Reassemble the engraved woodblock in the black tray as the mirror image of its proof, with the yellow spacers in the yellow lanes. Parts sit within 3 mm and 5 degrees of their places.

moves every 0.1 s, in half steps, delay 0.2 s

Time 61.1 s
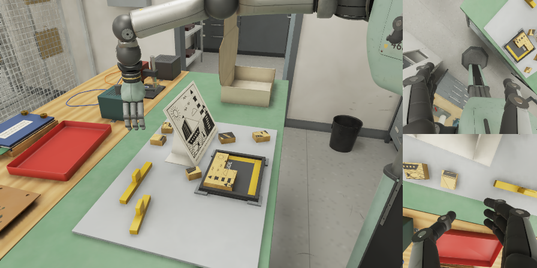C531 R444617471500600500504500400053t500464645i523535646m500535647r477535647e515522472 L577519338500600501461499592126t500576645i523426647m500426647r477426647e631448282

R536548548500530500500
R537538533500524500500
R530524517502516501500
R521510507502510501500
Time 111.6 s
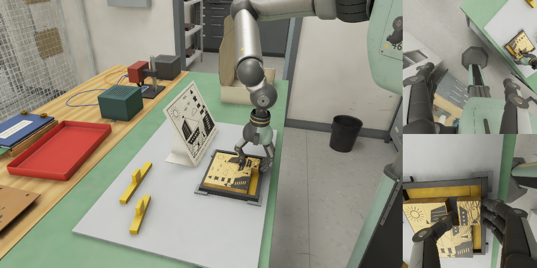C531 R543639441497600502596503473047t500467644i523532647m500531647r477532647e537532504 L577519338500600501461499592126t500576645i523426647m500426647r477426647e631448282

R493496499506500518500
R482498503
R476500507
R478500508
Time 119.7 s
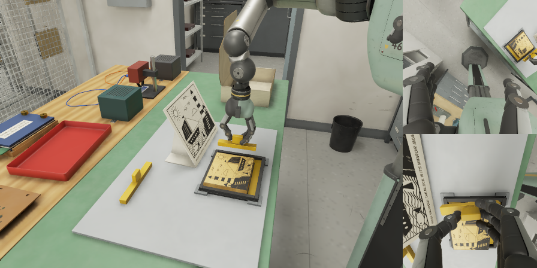C531 R532627459500600500597500476031t500476645i523518645m500525647r477518645e554521520 L577519339500600501461499592126t500576645i523426647m500426647r477426647e631448282

R503518500
hold
R503500500m500490497
hold
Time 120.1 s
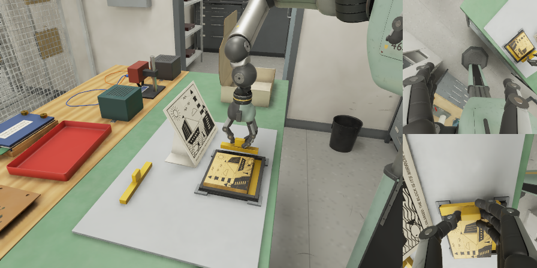C531 R533631461501600500596499472031t500476645i523518645m500525647r477518645e555521520 L577519338500600501461499592126t500576645i523426647m500426647r477426647e631448282

hold
R494502479
R485506462500500497500
R487506466
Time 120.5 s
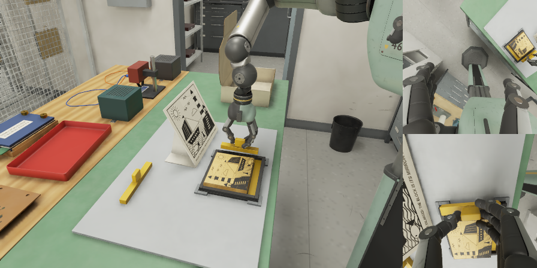C531 R533631460501600500596499472031t500476645i523518645m500525647r477518645e555521520 L577519338500600501461499592126t500576645i523426647m500426647r477426647e631448282

R494502479e477504484
R500502490e486498491
R503504497
R500508500
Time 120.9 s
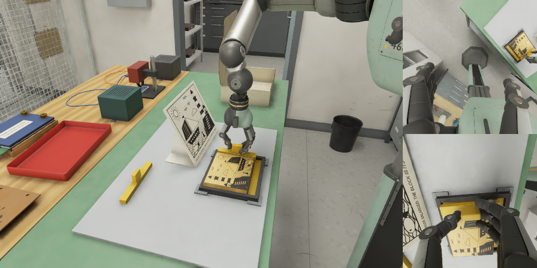C531 R530633454502600500596498472031t500476645i523518645m500525647r477518645e548524516 L577519338500600501461499592126t500576645i523426647m500426647r477426647e631448282

R499510502t500505499m500492498
R497510500t500502500m500497500
R499508502t500499500m500501500
Ri500501500r500501500
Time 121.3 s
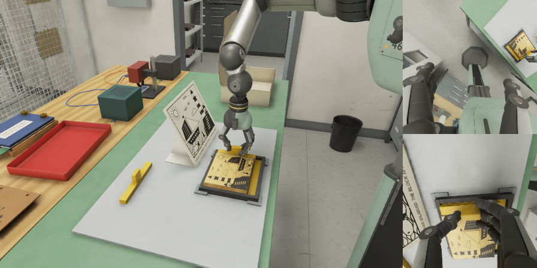C531 R530635454502600499596498472032t500476645i523518645m500525647r477518645e547524515 L577519339500600501461499592126t500576645i523426647m500426647r477426647e631448282

R503500500t500499500i500502500r500502500
Rt500499500m500501500
Rt500497500i500504500m500503500r500504500
Rt500492500i500509501m500506500r500508501
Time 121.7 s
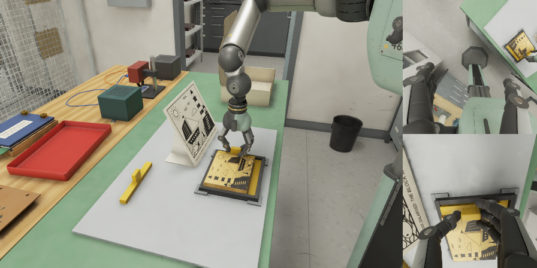C531 R529636455502600499596498472035t500475645i523519645m500527647r477519645e547525515 L577519338500600501461499592126t500576645i523426647m500426647r477426647e631448282

Ri500509501r500509501
Rt500495500i500508501m500502500r500508501
Rm500499499
hold
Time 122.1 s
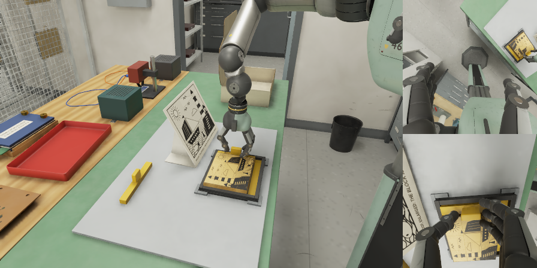C531 R529636455502600499596498472046t500468645i523527646m500532647r477527646e547525515 L577519338500600501461499592126t500576645i523426647m500426647r477426647e631448282

hold
R503498497r500501500
hold
hold
hold
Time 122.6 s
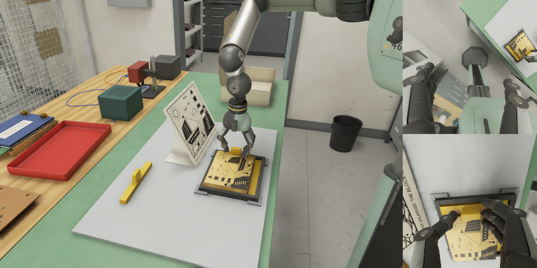C531 R529636454502600499596498472045t500467645i523530647m500531646r477530646e547525515 L577519338500600501461499592126t500576645i523426647m500426647r477426647e631448282

R503486500
R503474500
R503466500
R501466498500498500500t500499499i500502500m500502500r500501500
R495478488500492500500
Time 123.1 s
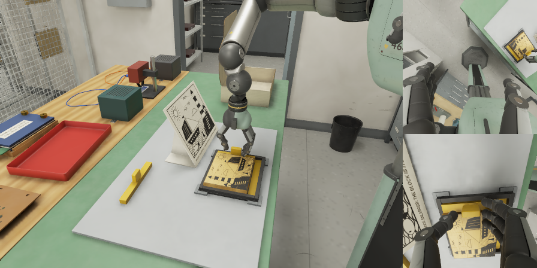C531 R529634454502600499596498472045t500467645i523530647m500531646r477531646e548524515 L577519338500600501461499592126t500576645i523426647m500426647r477426647e631448282

R486492476502486501500t500499500m500501500
R467500455502472501500r500501500
R448500437499460502500
R432498426499450502500
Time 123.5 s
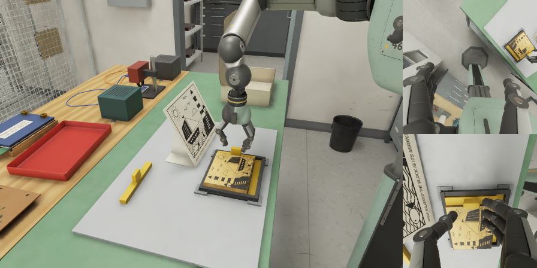C531 R528629452502600500598498478047t500467645i523532646m500532646r477531646e546523514 L577519339500600501461499592126t500576645i523426647m500426647r477426647e631448282

R420498421499444502500e425506418
R412498425502440501500
R406496435500440503500
R401496447499442502500
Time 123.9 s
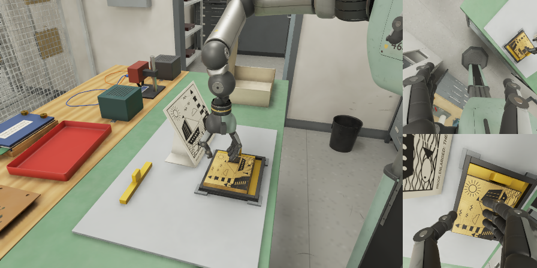C531 R513630436501600499599499515048t500466645i523532646m500532646r477532646e532526500 L577519338500600501461499592126t500576645i523426647m500426647r477426647e631448282

R392498458499440502500
R391498472500442503500
R386498481500440503500
R384498493500440503500e468488416
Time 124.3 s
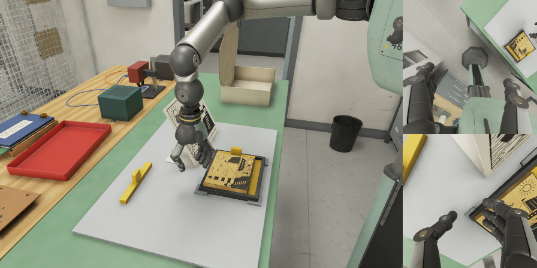C531 R493629425502600499586499552048t500466645i523532646m500532646r477532646e521526483 L577519338500600501461499592126t500576645i523426647m500426647r477426647e631448282

R387496502500442503500
R397498511500446503500
R415500515500454503500
R443500515500470503500
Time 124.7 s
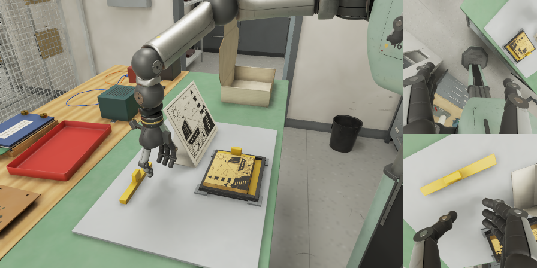C531 R464630422501600500550500587048t500466645i523532646m500532646r477532646e514524465 L577519338500600501461499592126t500576645i523426647m500426647r477426647e631448282

R468500510500482503500
R488500505
R500498503500498503500
R503498503
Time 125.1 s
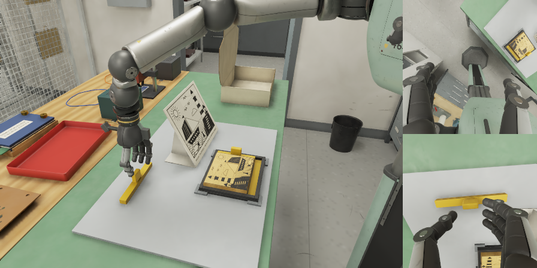C531 R450630424501600499526500597048t500466645i523532646m500532646r477532646e512526452 L577519338500600501461499592126t500576645i523426647m500426647r477426647e631448282

R503498500500500500500
R503498500
hold
hold
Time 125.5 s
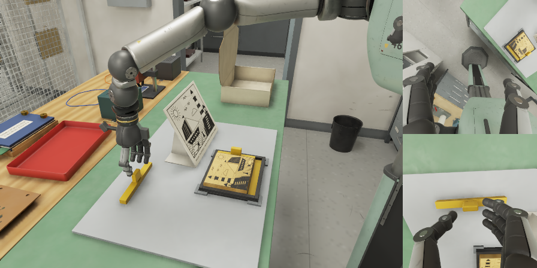C531 R449630425500600499525501597048t500466645i523532646m500532646r477532646e512526452 L577519338500600501461499592126t500576645i523426647m500426647r477426647e631448282

hold
hold
R506498502
hold
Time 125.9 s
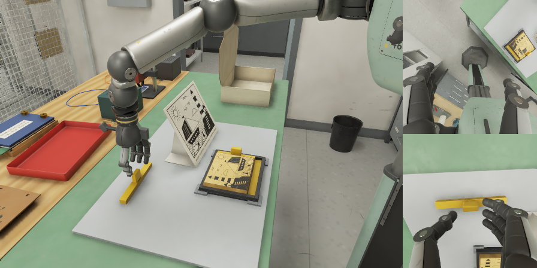C531 R449630425500600500525500597048t500466645i523532646m500532646r477532646e512526451 L577519338500600501461499592126t500576645i523426647m500426647r477426647e631448282

hold
hold
R504512498
R505526497
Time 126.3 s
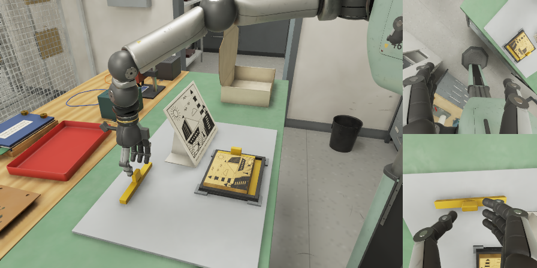C531 R449630425500600500525500597048t500466645i523532646m500532646r477532646e512526452 L577519338500600501461499592126t500576645i523426647m500426647r477426647e631448282

R506530499
R503526500t500502500i500498500m500499500r500498500
R504518498t500506500i500495500m500495500r500495500
R504510501502502501500t500509500i500492500m500492500r500492500
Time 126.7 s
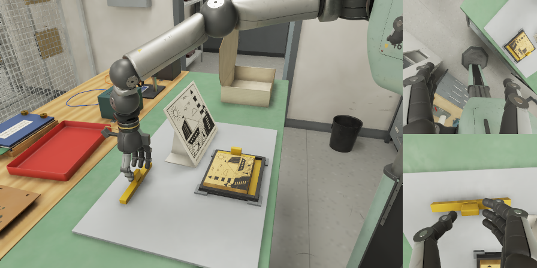C531 R450636425500600500525500597048t500466645i523532646m500532646r477532646e512529450 L577519338500600501461499592126t500576645i523426647m500426647r477426647e631448282

Rt500505500i500495500m500490500r500495500
R504498501500500500500t500506500i500495500m500495500r500495500
R503496500t500505500i500495500m500496500r500495500
Rt500511497i500496499m500496499r500496499
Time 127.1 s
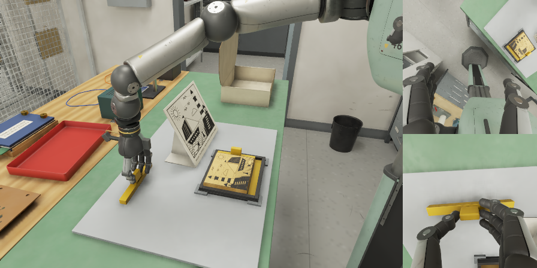C531 R450639425500600500526500597035t500473645i523526646m500525646r477526646e512531448 L577519338500600501461499592126t500576645i523426647m500426647r477426647e631448282

R504494498t500519493i500492498m500490497r500492498
R506480499t500521491i500492497m500488496r500492497
R504464501t500515494i500495498r500495498
R503450503t500511497i500497500m500485497r500497500
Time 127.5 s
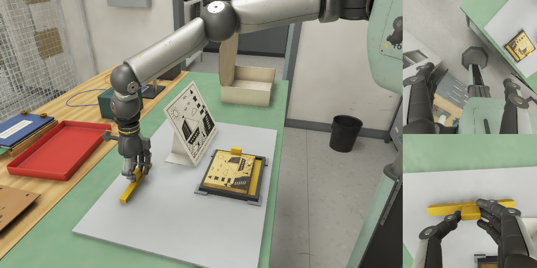C531 R450638424500600500525500597031t500478644i523519645m500527647r477519645e512531448 L577519338500600501461499592126t500576645i523426647m500426647r477426647e631448282

R506444499t500507499i500500501m500485497r500500501
R519450492t500506499m500483496
R534458484t500505499m500485497
R560466472t500504499i500502500m500487497r500502500
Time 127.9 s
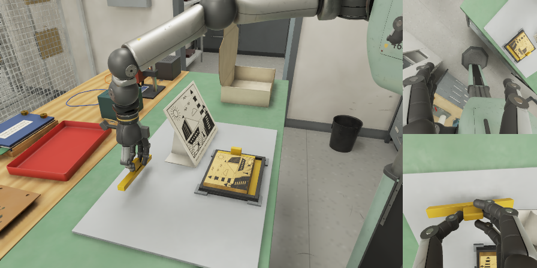C531 R450628424500600500525500597031t500481644i523516645m500529648r477515645e512525453 L577519338500600501461499592126t500576645i523426647m500426647r477426647e631448282

R587478460t500502500i500503501m500489498r500503501
R611488457500502500500t500501500i500504501m500490498r500504501
R624494460t500501500m500491498
R632498466t500501499i500503501m500492498r500503501
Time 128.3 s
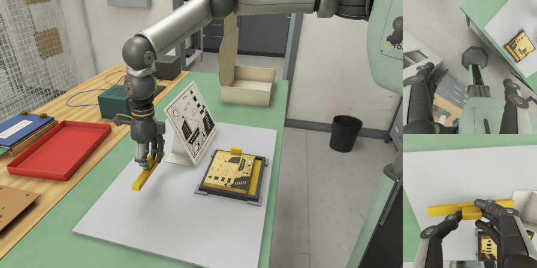C531 R465622417500600500526500597032t500478645i523518645m500527648r477517645e513519463 L577519338500600501461499592126t500576645i523426647m500426647r477426647e631448282

R635500474m500493498
R634500489e510500529
R639500501t500505499i500499500m500491498r500499500
R638498512498502499500t500507498i500498499m500490498
